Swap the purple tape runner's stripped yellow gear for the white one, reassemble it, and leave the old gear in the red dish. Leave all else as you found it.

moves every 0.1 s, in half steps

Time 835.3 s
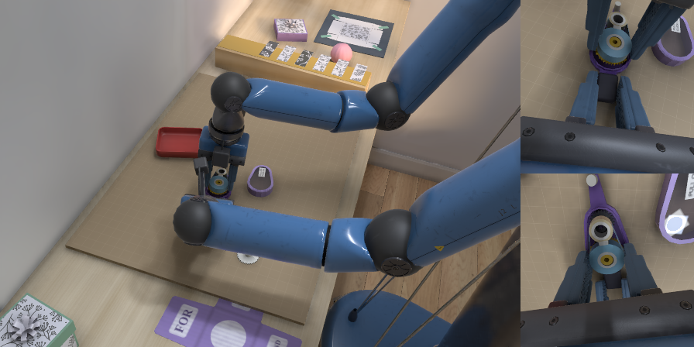C544 R489693438493600496599506488040e572645452 L487696427509564576599500488025e557641362

R498508500494500487500
R500506500494500489500
R500502500497500492500
hold
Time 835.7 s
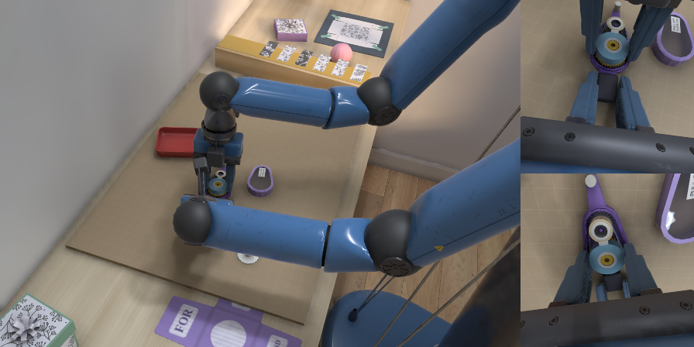C544 R489695438501600492599498488040e567643452 L487696427509564576599500488025e557641362

R500500500500500498500
hold
hold
R500500500504500512500
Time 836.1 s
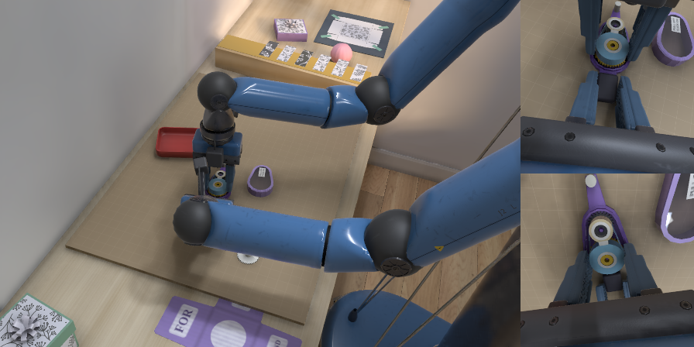C544 R489695438502600492599497488040e567642452 L487696427509564576599500488025e557641362

R502498500508502523500
R504496499508502525500
R502496500507500521500
R502498500506500513500
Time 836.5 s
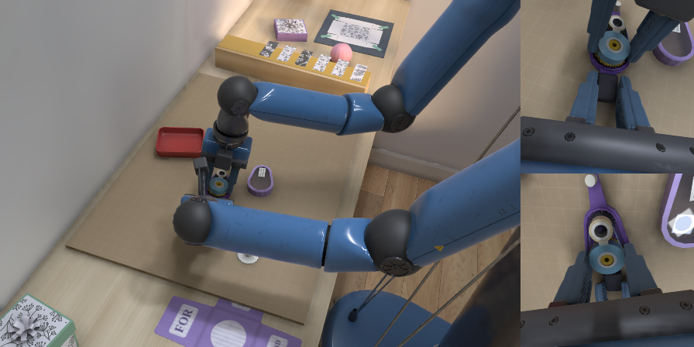C544 R489694438487599497598513488040e576647452 L487696427509564576599500488025e557641362

R504500499503500508500
R504498499501500504500
R504498499500500502500
R504496499
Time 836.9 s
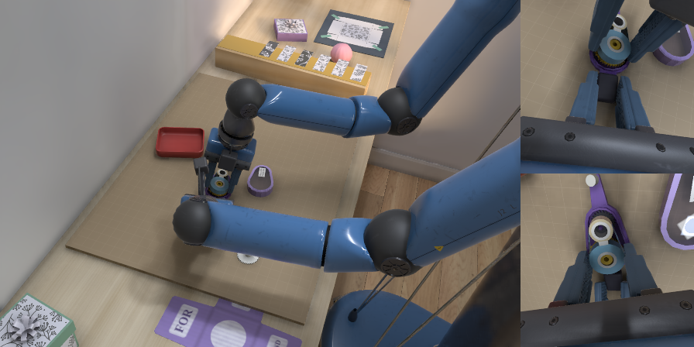C544 R489694438480598499597519488040e579648452 L487696427510564576599500488025e557641362

R504494499
R504494499
R504496499
R504496499
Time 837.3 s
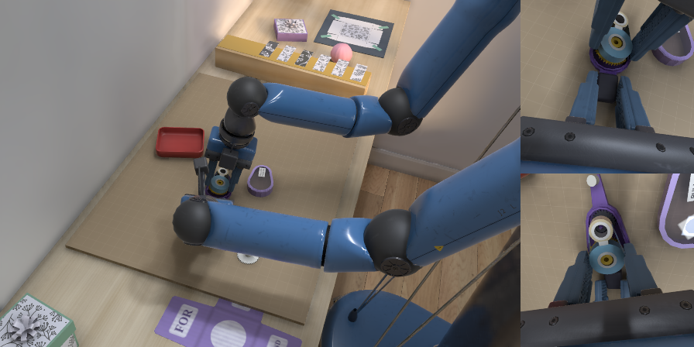C544 R490693438480598499597520488040e579648452 L488696427510564576599500487025e557641362

hold
hold
hold
R500504500498498488500
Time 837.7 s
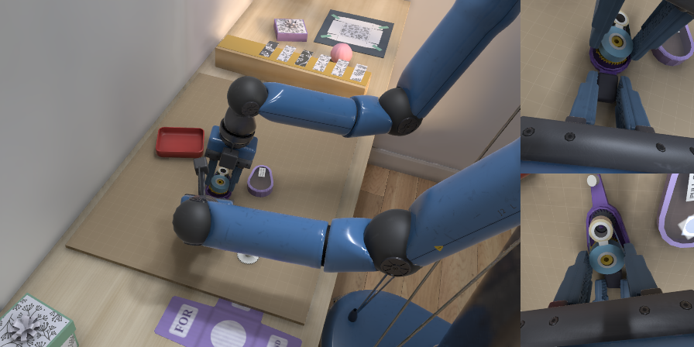C544 R490692438481598499597519488040e579648452 L488696427510564576599500487025e557641362

R498506500497498480500
R496510501497500478500
R496512501497500480500
R498510500498500486500
